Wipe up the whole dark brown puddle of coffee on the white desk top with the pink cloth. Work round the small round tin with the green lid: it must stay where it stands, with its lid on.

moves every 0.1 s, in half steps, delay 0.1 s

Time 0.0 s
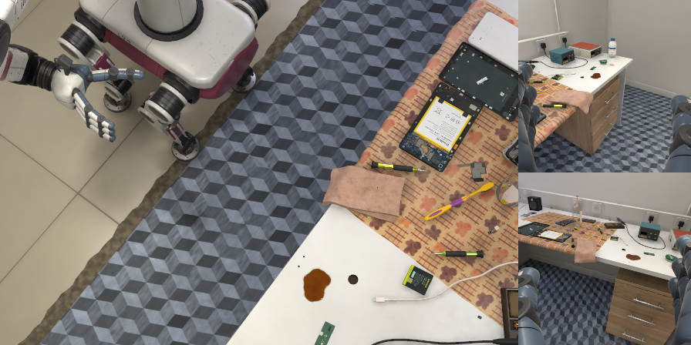C570 R431854415594507466468481407126t500425645i523574647m500574647r477574647e383776407 L535844490490507401401506510126t500576645i523426647m500426647r477426647e557765567

hold
R502502499
R507506499500496503500
R517516495498490507500
R529528490498482510500
R541538486498478515500
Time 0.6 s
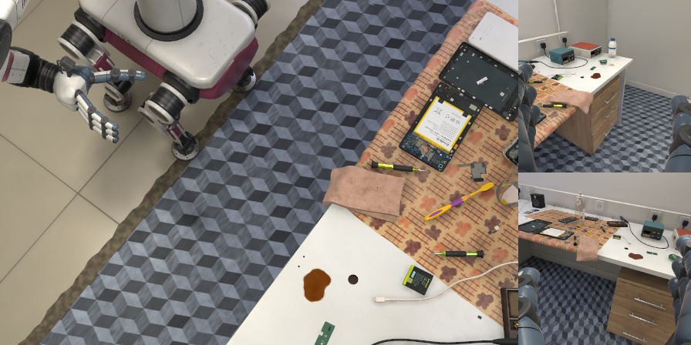C570 R433856415595509469471480406126t500425645i523574647m500574647r477574647e384776406 L535844490490507401401506510126t500576645i523426647m500426647r477426647e557765567

R552548481496474520500
R565558474493470525500
R577564467492468531500e556496494
R589568459489468533500e564496494
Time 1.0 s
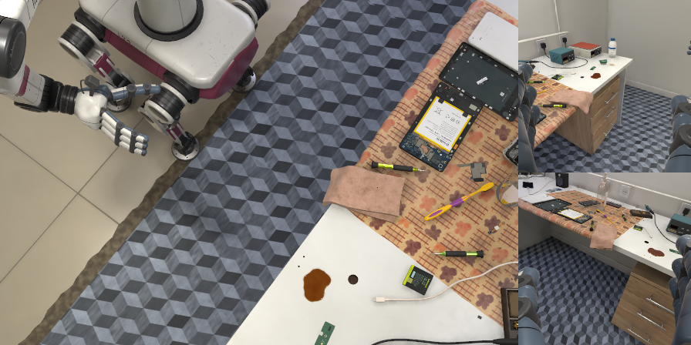C570 R446868410597524490497474404126t500425645i523574647m500574647r477574647e395776404 L535844490490507401401506510126t500576645i523426647m500426647r477426647e557765567

R601568451486470536500e573502495
R617566445483476539500e578502498
R631558440481482538500e581508501
R647548440479488537500e582508505
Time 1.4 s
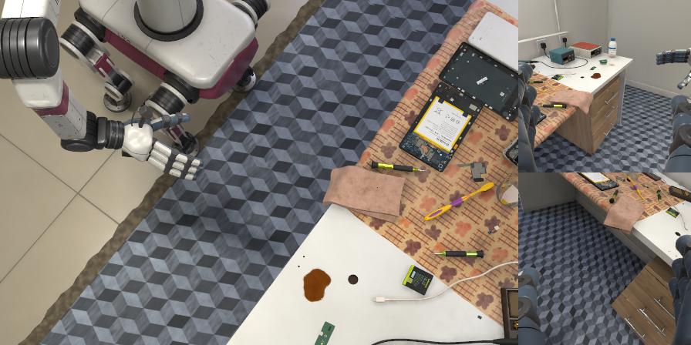C570 R466882401590544505522468408126t500425645i523574647m500574647r477574647e407777403 L535844490490507401401506510126t500576645i523426647m500426647r477426647e557765567

R660534442479494534500e585516508
R668520448481502530500e583520512
R673504457483512526500e584522517
R669490468484520522500e578528522
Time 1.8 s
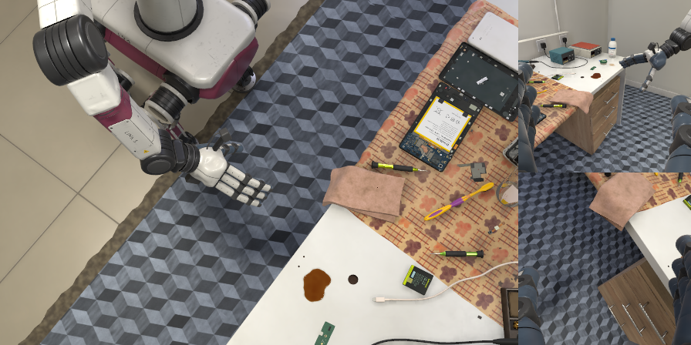C570 R499891389576565503536462414126t500425645i523574647m500574647r477574647e425781405 L535844490490507401401506510126t500576645i523426647m500426647r477426647e557765567

R660478482489524518500e571532523 Le500500497
R644472491495528515500e566536524 Le502500499
R626470498501532513500e565536528
R606470505505534512500e562534531
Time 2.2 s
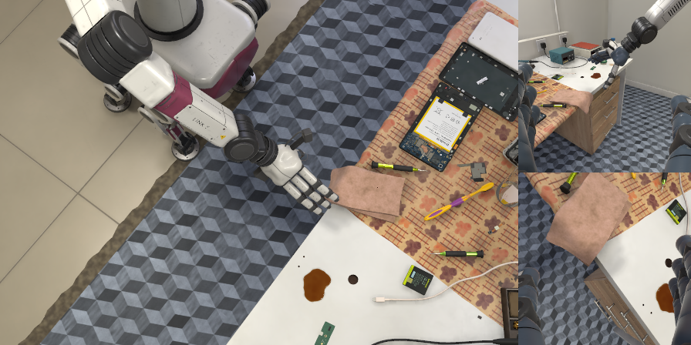C570 R536887384564575485525461411126t500425645i523574647m500574647r477574647e444790411 L535844490490507401401506510126t500576645i523426647m500426647r477426647e557764567

R586474513509536511500e556536530
R567478518512534511500e549532531
R547486523514530509500e541526528
R532490525514528509500e531520526
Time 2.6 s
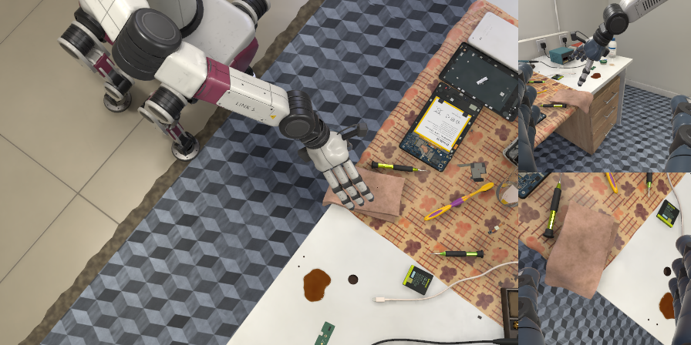C570 R553882388552582477505470405126t500425645i523574647m500574647r477574647e455797417 L535844490490507401401506510126t500576645i523426647m500426647r477426647e557765567

R521494521512524508500e526522520
R513496518511518506500e519516515
R508500515508512506500e512510514
R504500507505506503500
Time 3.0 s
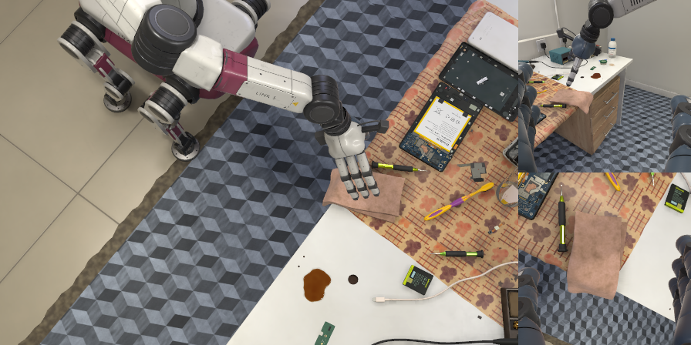C570 R557881392544587477491479403126t500425645i523574647m500574647r477574647e459800420 L535844490490507401401506510126t500576645i523426647m500426647r477426647e557765567

hold
R500500500
hold
hold
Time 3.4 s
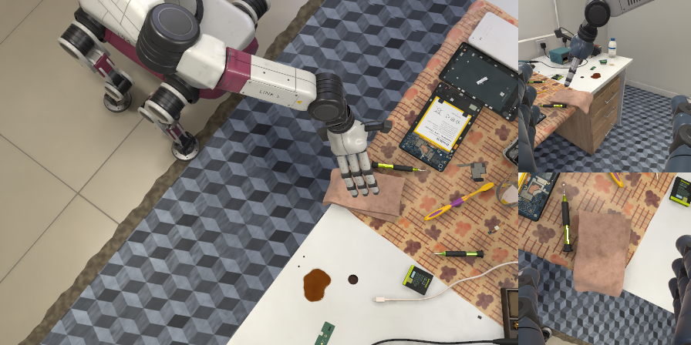C570 R557881393542588478489481402126t500425645i523574647m500574647r477574647e460801421 L535844490490507401401506510126t500576645i523426647m500426647r477426647e557765567

hold
R500498500 L500502500
Re497500497 L500508500e502510506
L500514500e505516509
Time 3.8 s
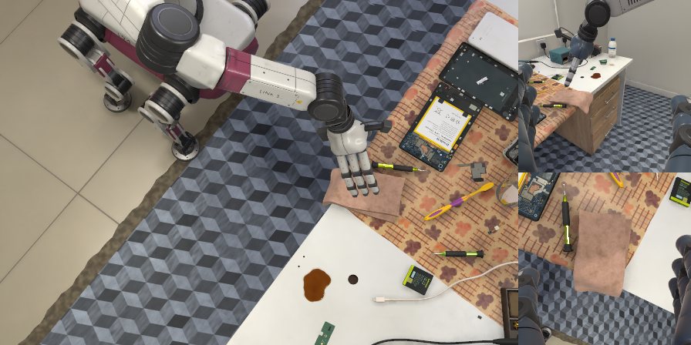C570 R557881393542588478489481402126t500425645i523574647m500574647r477574647e460801421 L535845490490507401401506510126t500576645i523426647m500426647r477426647e557765567

Re496504493 L500518500e505520509
R500496500e495502491 L500520500e505522506
Re495504488 L500526500e507528505
Re495506486 L500530500e508534503
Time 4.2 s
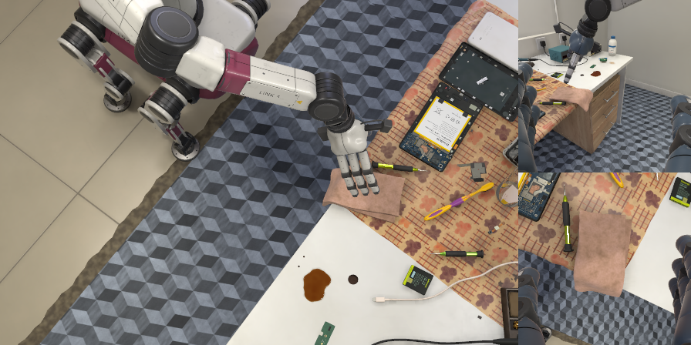C570 R557881393542588478489481402126t500425645i523574647m500574647r477574647e459802420 L535848490490507401401506510126t500576645i523426647m500426647r477426647e558769568

Re494510484 L502534499e508536503
Re493510483 L502538499e511540504
R500496500e493510480 L500540500501500502500e513544502
R500496500e493512480 L500542500e515546502
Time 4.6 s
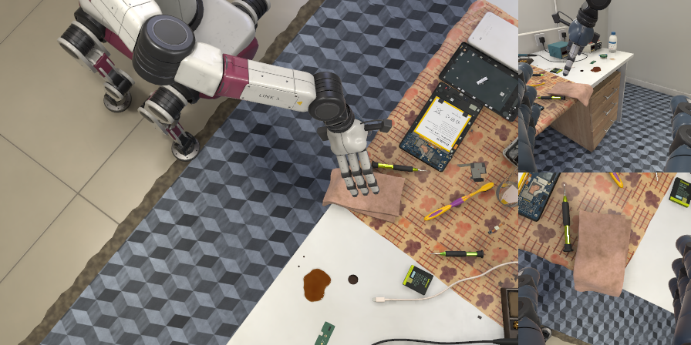C570 R557880393542588478489481403126t500425645i523574647m500574647r477574647e458803416 L535856490490507401401506510126t500576645i523426647m500426647r477426647e560777569

R502498499500500500500e493510480 L500544500e517548498
Re494510478 L500544500e519550497
Re494514476 L500546500e521552500
Re493516474 L500546500e523554499
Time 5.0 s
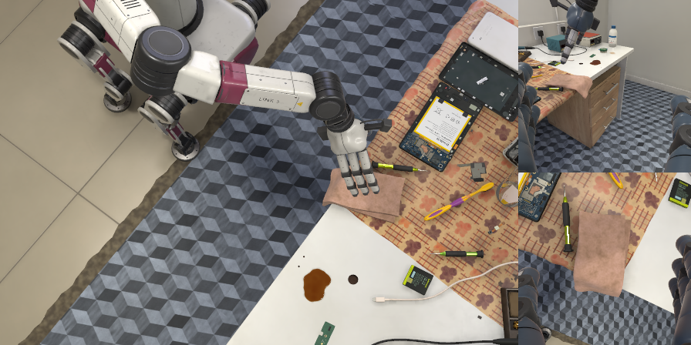C570 R557880393542588478489480403126t500425645i523574647m500574647r477574647e456806412 L535866490490508401401505510126t500576645i523426647m500426647r477426647e564788569

Re493516474 L500544500e524552497
Re495518473 L500542500e526552499
R500500500e495520473 L502540499e526550499
Re497520476 L500538500e526548499
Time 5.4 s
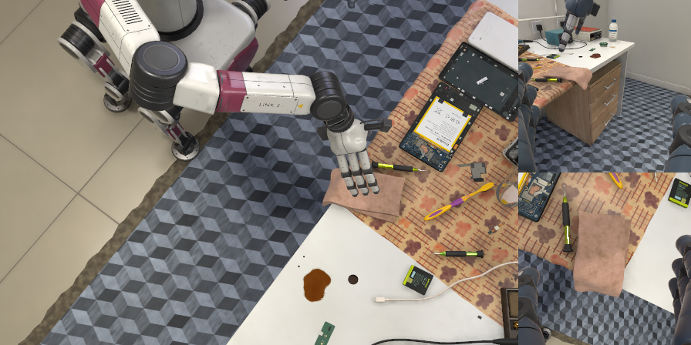C570 R557880393542588478489480403126t500425645i523574647m500574647r477574647e455809406 L535875490490508401401505510126t500576645i523426647m500426647r477426647e569799568

Re497518479 L500534500e523544499
Re500518482 L500530500e521542500
R500504500e500518484 L500526500e520538501
Re501516486 L500522500e517532501
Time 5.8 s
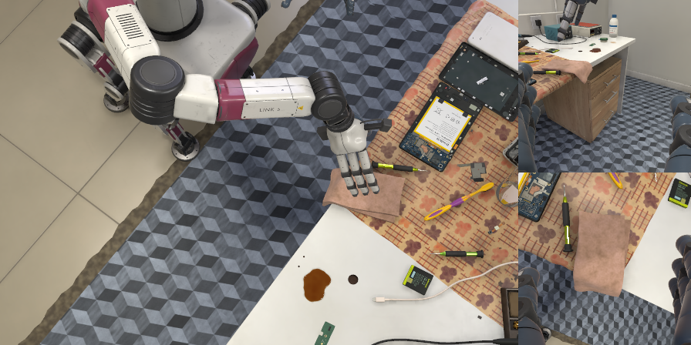C570 R557880393543588477489480403126t500425645i523574647m500574647r477574647e454814400 L535883490490508401401505510126t500576645i523426647m500426647r477426647e575811568

R500504500e501512489 L498518501e514528501
Re501510492 L498514501e511522504
R500504500 L500508500499500498500e508516506
hold
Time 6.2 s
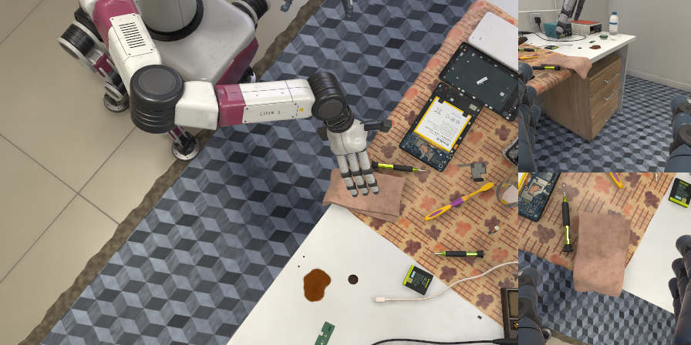C570 R557880393542588478489480403126t500425645i523574647m500574647r477574647e454816398 L535887490490508401401506510126t500576645i523426647m500426647r477426647e578815569

R500502500
hold
hold
hold
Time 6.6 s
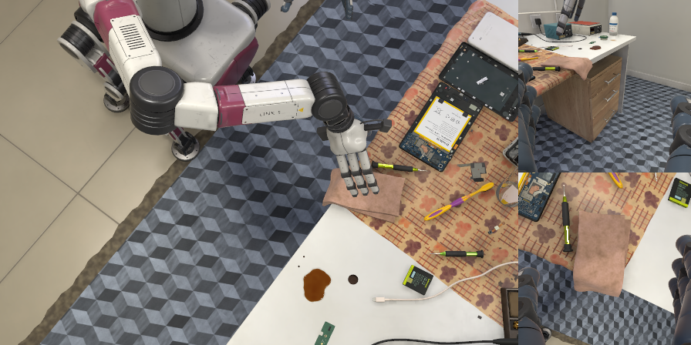C570 R557880393542588478489480403126t500425645i523574647m500574647r477574647e454817398 L535887490490507401401506510126t500576645i523426647m500426647r477426647e578815569

R506514498t500501500i500499500m500499500r500499500 L500500500
R512524495t500510500i500490500m500490500r500490500
R515532492t500512500i500488500m500488500r500488500
R515532490t500511499i500489499m500489499r500489499
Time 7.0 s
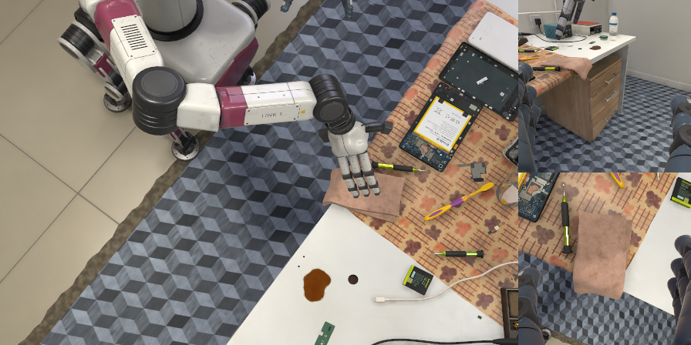C570 R559884392542588478489481403120t500430646i523567647m500567647r477567647e456819399 L535887490490507401401506510126t500576645i523426647m500426647r477426647e578815569

R513530491t500508499i500490499m500490499r500490499
R515528492t500507500i500489500m500489500r500489500
R515530492t500506500i500488500m500488500r500488500
R515530492t500506500i500487500m500487500r500487500
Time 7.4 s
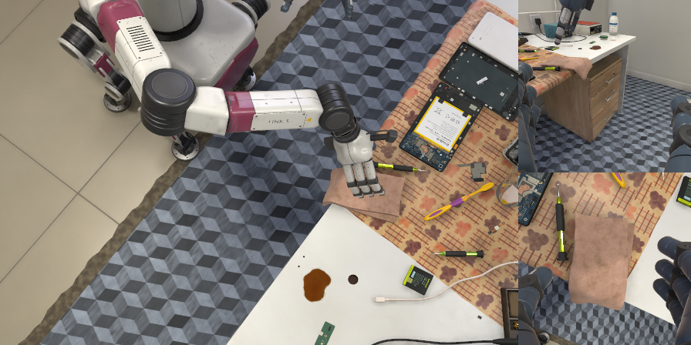C570 R562890390542588478489481403096t500440645i523554647m500554647r477554647e460822400 L535887490490507401401506510126t500576645i523426647m500426647r477426647e578815569

R513530491t500507499i500488500m500488500r500488500
R512530492t500508499i500488500m500488500r500488500e515524502
R513528491t500509500i500488500m500488500r500488500e514524504
R515530492t500510500i500488500m500488500r500488500e515522505
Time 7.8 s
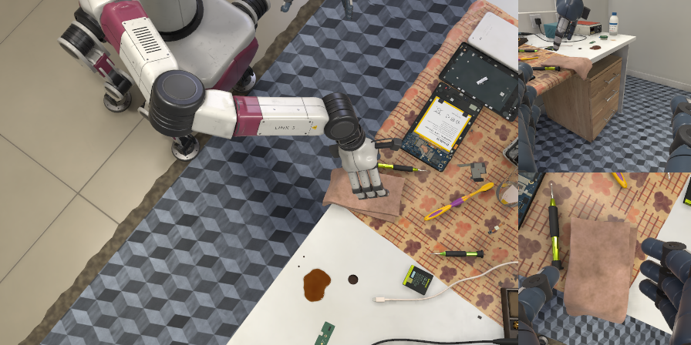C570 R564896389542588478489481402076t500447645i523541647m500541647r477541647e462825400 L535887490490507401401506510126t500576645i523426647m500426647r477426647e578815569

R515528492t500511500i500488500m500488500r500488500e517520507
R512530492t500511500i500495500m500495500r500495500e518520505
R515528492t500511500i500495500m500495500r500495500e517520507
R513530494t500512500
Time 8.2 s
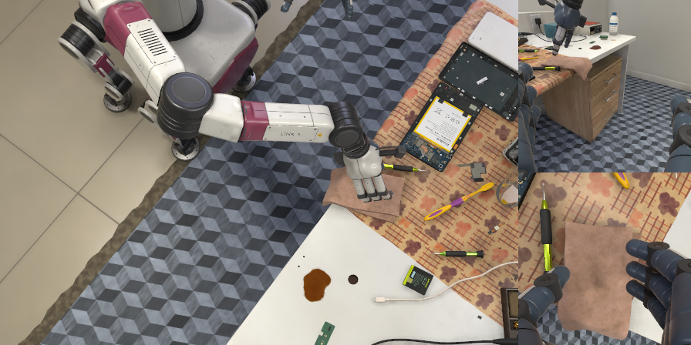C570 R567902387542588478489481402052t500458645i523528647m500528647r477528647e466830401 L535887490490507401401506510126t500576645i523426647m500426647r477426647e578815569

R513528491t500512500
R510530494498498501500t500503500i500497500m500497500r500497500
R509532495t500512497i500493498m500493498r500493498
R505532496500500500500t500503500i500499500m500499500r500499500
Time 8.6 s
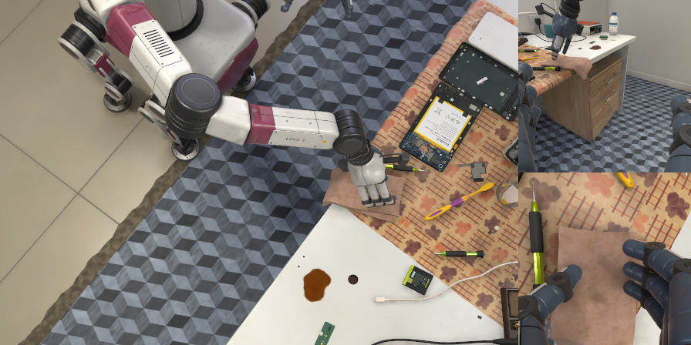C570 R570909385542588478490480402038t500469645i523525647m500525647r477525647e470835404 L535887490490507401401506510126t500576645i523426647m500426647r477426647e578815569

R502530499t500511497i500496499m500496499r500496499
R501526502t500500501i500503501m500503501r500503501
R498520501r500503501
Rt500496502r500504501
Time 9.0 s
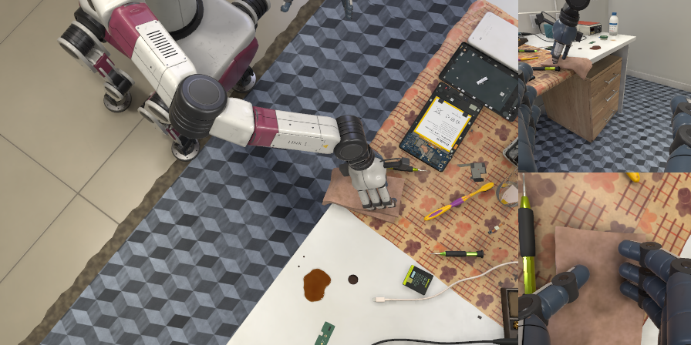C570 R571913385542588478490480403027t500477643i523522646m500522646r477522646e471837404 L535887490490507401401506510126t500576645i523426647m500426647r477426647e578815569

Rt500495502
Rt500494502i500501500m500501500r500503502
R496516495t500493502r500504502
R488516481500506500500t500492502
